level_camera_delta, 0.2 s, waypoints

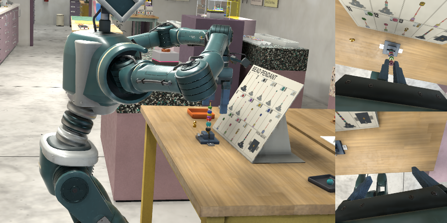R 162 329 1504, 0 100 -1, 36 -1 -93, 110. L 179 364 1809, 0 100 0, 20 0 -98, 13. Base. Camera 1383, 1 23 97, 100 -6 0

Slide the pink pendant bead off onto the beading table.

R500500500 L487467523500500500497 B500500500
